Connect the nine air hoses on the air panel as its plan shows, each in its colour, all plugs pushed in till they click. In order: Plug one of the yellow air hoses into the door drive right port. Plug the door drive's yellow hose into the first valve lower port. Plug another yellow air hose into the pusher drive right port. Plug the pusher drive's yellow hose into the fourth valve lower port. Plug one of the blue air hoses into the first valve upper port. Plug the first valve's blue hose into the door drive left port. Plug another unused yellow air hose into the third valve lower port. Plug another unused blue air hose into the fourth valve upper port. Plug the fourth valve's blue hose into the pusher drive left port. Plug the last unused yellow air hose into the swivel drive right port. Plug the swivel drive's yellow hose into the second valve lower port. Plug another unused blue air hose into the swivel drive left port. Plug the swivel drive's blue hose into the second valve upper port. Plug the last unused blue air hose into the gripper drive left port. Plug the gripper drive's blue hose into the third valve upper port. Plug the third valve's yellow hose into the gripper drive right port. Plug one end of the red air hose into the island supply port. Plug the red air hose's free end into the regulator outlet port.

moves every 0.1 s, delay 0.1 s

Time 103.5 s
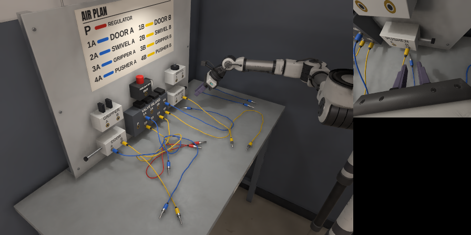C535 R522663533436577509514500599025e643613491

R495512499
R491521498
R489528498
R489532497
R488531497
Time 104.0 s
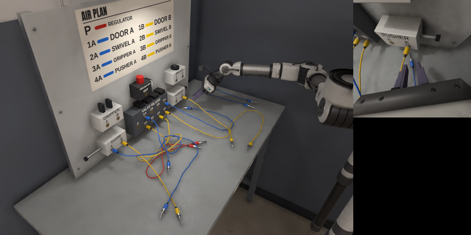C535 R519673532436577508514500599021e639618492

R488528499
R488523500
R491516500
R494510500
R497505501
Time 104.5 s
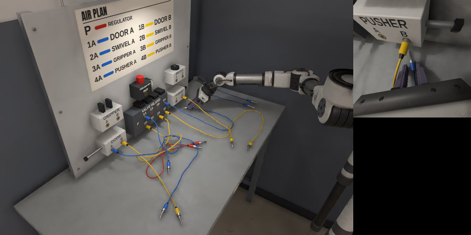C535 R513685531436577508513500599021e633624491

hold
hold
R500500500500500500479
hold
hold
